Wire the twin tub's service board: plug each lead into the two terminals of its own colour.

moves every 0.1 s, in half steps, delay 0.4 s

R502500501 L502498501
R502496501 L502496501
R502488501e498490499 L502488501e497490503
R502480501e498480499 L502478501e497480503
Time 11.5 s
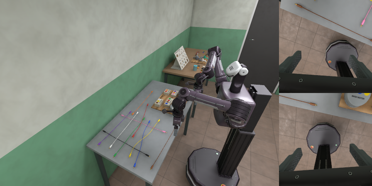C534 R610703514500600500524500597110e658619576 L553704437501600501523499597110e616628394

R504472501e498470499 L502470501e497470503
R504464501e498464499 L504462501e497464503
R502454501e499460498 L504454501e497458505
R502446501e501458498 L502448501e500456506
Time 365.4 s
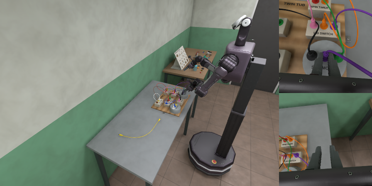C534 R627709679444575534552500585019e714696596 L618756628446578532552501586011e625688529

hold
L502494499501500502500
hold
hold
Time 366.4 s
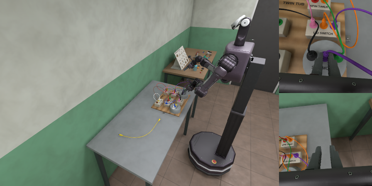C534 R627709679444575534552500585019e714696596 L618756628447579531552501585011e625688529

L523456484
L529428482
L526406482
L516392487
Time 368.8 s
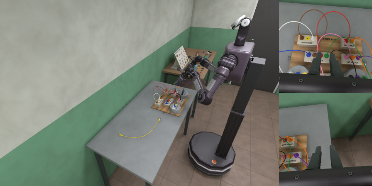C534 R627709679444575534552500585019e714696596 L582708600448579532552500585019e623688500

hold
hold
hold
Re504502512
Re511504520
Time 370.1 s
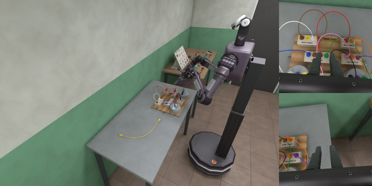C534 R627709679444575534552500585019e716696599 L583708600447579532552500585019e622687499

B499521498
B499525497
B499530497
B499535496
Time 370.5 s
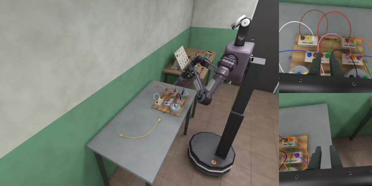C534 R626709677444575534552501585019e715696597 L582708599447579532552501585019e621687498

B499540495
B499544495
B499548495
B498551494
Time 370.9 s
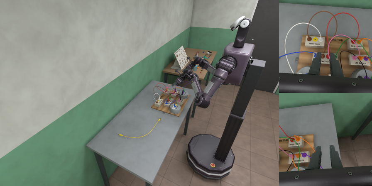C534 R620709668444575535553500585019e709696588 L575708589448579532553501585019e615687490

B498554494
B498557494
B499560493
B499562493
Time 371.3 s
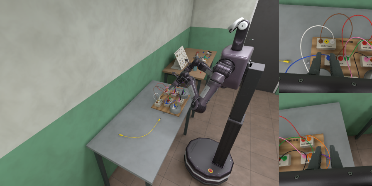C534 R610709653445575536554500584019e699696572 L564708575448579533554501584019e602687476

B498564493
B498565493
B498566492
B498566492
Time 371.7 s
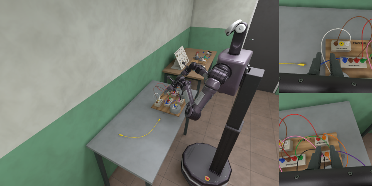C534 R598709634445575537556500583019e685696552 L550708557449579534556501583019e586687457

B498567492
B498567492
B498566493
B498564493
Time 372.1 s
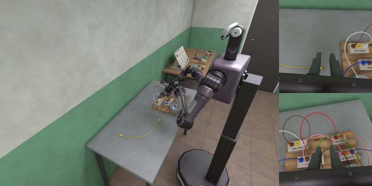C534 R581709610446575538558500581019e664696523 L531708534450579535558500581019e563687431

B499562493
B499560493
B498558493
B498556494
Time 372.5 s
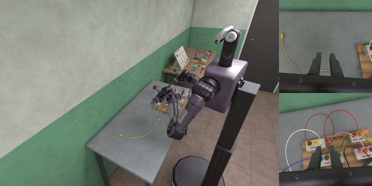C534 R565709589447575539560500580019e646696500 L513708514451579537560500580019e543687411

B498552494
B499548494
B499545495
B499541496
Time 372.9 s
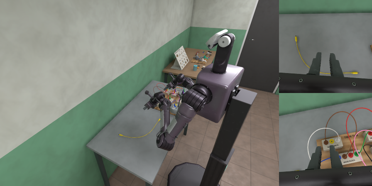C534 R552709573448575540562500579019e634696485 L499708500452579538562500579019e529688397

B499536496
B499531496
B499526497
B499521498
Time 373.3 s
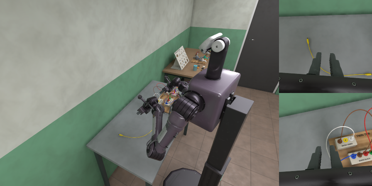C534 R539709557449575541563500578019e617696465 L485708484452579538563500578019e511688380

B499517498
B499512498
hold
hold
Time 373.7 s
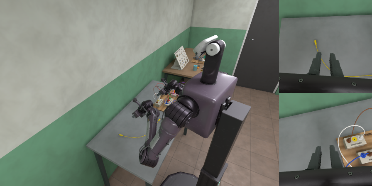C534 R533708549449575542564500577019e611696458 L478708477453579539564500577019e504687373

hold
hold
hold
hold
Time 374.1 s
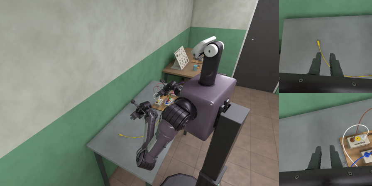C534 R531708546449575542564500577019e608696454 L475708474453579539564500577019e500687370

hold
hold
hold
hold
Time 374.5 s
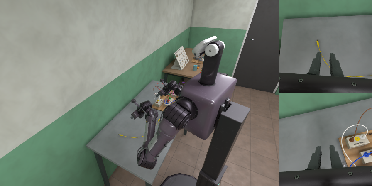C534 R531709547449575542564500577019e608696454 L476708475453579539564500577019e500687370

R503504497500498497517 L500502500499502501517
R503510494501494493500 L497506500494506503500
R504518493504490487500 L493514502489512506500
R507528490505486480500 L489522503486518509500
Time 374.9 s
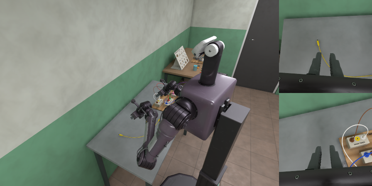C534 R531709546449575542564500577019e608696454 L476708475453579539564500577019e500687370

R508540486506480473500 L485530505481524512500
R509550481507474469500 L482538508475528515500
R509560478510468460500 L475546509468536520500
R508564477510464454500 L471552511464542521500
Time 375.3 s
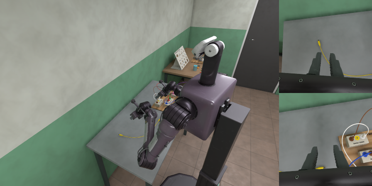C534 R531712545453578541559494580036e610696456 L474711475453580537569507572020e501688370

R509566478511462450500 L468556511461546524500
R508566477511460447500 L467556513457550526500
R510566477511460447500 L465556511456552527500
R508566477511460447500 L467556513456554527500
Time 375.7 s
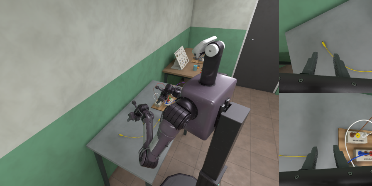C534 R533724541468587537537475590036e620696466 L469720478451581532582530549036e503689372

R508566477511460447500 L468556511454554529500
R508564477511460447500 L469556513453554527500
R508564477511460447500 L468556514454552526500
R506560479511458447500 L469554515456552527500
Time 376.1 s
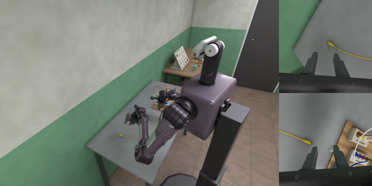C534 R535739537492592539496461592036e624692483 L461733481445580525583556502036e497686376

R504552481511458450500 L471554514456554527500
R502544486511460450500 L474552514454554526500
R501534490509464452500 L479548514454552526500
R500522494510468457500 L483542512456552527500
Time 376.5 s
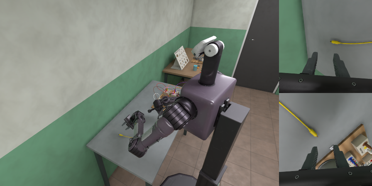C534 R536756532519585550447466578036e612685497 L453748485437575521555562444036e487679386

R500512497507472466500 L489532509457550526500
R501504499505478472500 L492524506458548524500
R501498499505484477500 L499518504464544521500
R501498499504488484500 L500512503470536518500
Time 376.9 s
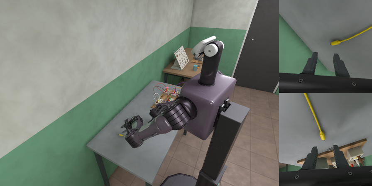C534 R536763531531573562421483559036e601683498 L448758488432570522519547414036e485675395

R500498497501492493500 L501504501474530517500
L503498500478524512500
R503498497501500499500 L506498500485518508500
L503498500489512506500
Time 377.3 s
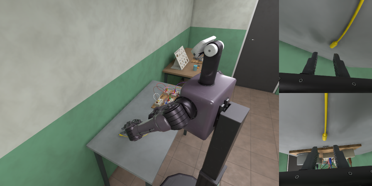C534 R536764531534562570410499545036e591681497 L447764489428564528477516404036e484670404

R501498499500500500500 L501498499494506503500
L501498499499502501500
hold
hold
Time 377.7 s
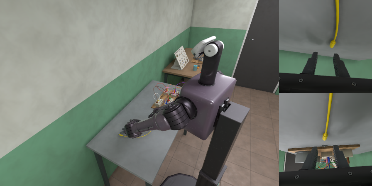C534 R536764530534561571410500543036e591681496 L447764490428562530462501407036e483668406

hold
hold
hold
R503498500
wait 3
R503500500 L500500497
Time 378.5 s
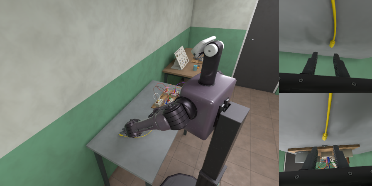C534 R536764531534561571410500543036e591681496 L447764490427562530461500408036e483668406

R504504501 L497502494
R503508503 L495508490
R503514503 L494514489
R503518503 L494518489
R503520503 L493518490500498500500
R503520503 L495518493
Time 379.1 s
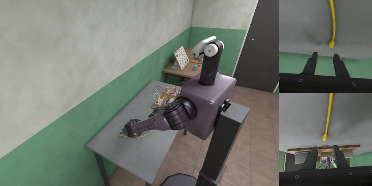C534 R536765531534561571410500543036e591681496 L446765489427562531461500408036e483668406

R501518501 L498516496
R501512499 L501512496
R501506499499498501478 L503508497500500500478
R501502499
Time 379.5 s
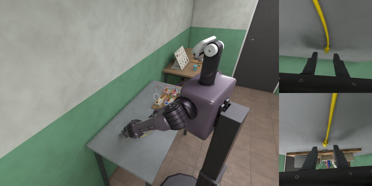C534 R537770532535561571410500543036e588680495 L444769487427562530462500407036e485670407

hold
hold
hold
hold
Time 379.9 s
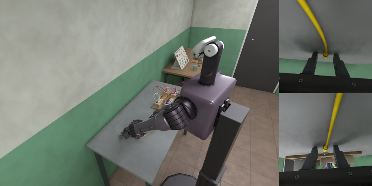C534 R537772532534562571410500543036e586680494 L444772487427562530462500407036e488672408

R503502500500500500486 L499498499500500500486
hold
hold
hold
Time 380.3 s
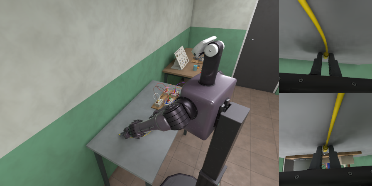C534 R537772532534562571410500543014e586680494 L444772487427562530462500407014e488672408

R503500500
R503496500 L503494500
R503490500499502501500 L503488500
R504484498500504506500 L501482499504496498500
R504480498499508510500 L501480496508492497500
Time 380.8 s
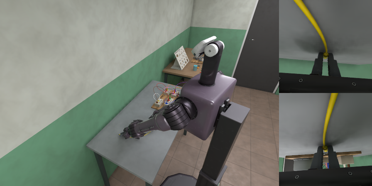C534 R536772532534561571410500543011e586680493 L444772487427562530462500407011e488672408

R503482497498512517500 L504480496514488491500
R503484497497516524500 L504484496519482488500
R503480497496522531500 L505482494525476485500
R499472499493528537500 L507478493529470480500
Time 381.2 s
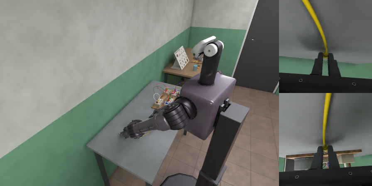C534 R537770532533564570411497546011e589681496 L444769487427562529465503406011e486671406

R497464497492532544500 L510468490535464477500
R493454496492536553500 L512462487540460474500
R491444495492538555500 L514454485546456471500
R490438496491538554500 L518448484547454470500
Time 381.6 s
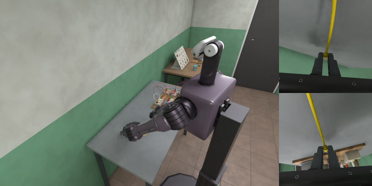C534 R536765532529573562423480560011e599682499 L445765486430566528484524404011e483671400

R487434496491538554500 L519444482547452470500
R486432495492540555500 L519442482548452468500
R486434495492540555500 L521440484548452468500
R487434496491540554500 L522440482547452470500
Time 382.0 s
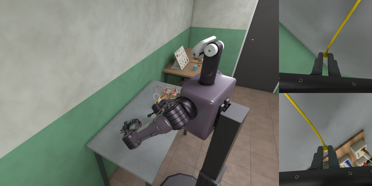C534 R534753531511586550456459580011e615685497 L448756483436571528523553418011e481673387

R484432496491540554500 L522440482547452470500
R483432495492538555500 L522440485548452468500
R483432495492538555500 L524440486548452468500
R484432496492538555500 L524440486547452470500
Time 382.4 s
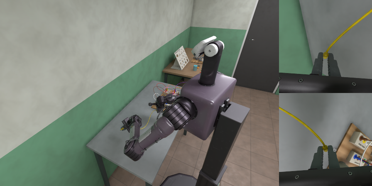C534 R531739530488589544501456590011e626688489 L452743479443575533562566457011e486678373

R484434496492536553500 L524440486547452470500
R484440496493532546500 L524440486547454470500
R487448496494526538500 L522442488544456473500
R490456496496522531500 L521446489540460474500
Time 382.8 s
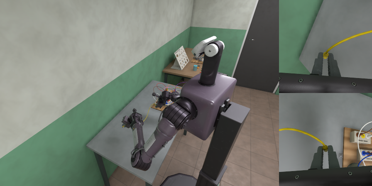C534 R527725530468583545539469587011e632690484 L456731477448576539583556501011e493683366

R491466498497516524500 L517452491535466477500
R493476499498512517500 L515458492529472480500
R499486499498508509500 L512466492522476485500
L511474494518482489500
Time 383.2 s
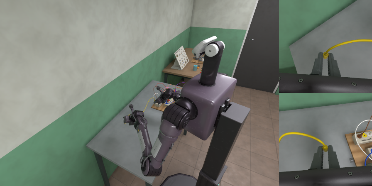C534 R524713529453573550565491575011e637690481 L461719474449572547584529546011e506688360

R500498497501500501500 L507484495512488492500
R500498497501500501500 L506488497507492495500
R501498499
hold
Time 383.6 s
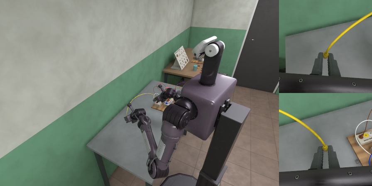C534 R523708529449568552572500570011e637689482 L464710472449569551575506566011e514691359

hold
hold
hold
hold
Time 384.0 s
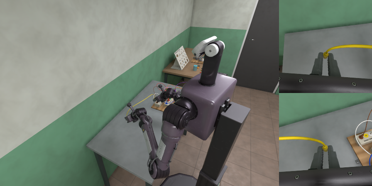C534 R523708529449568553572500570011e638689482 L464708472449569552571501570011e515691358

hold
hold
hold
hold
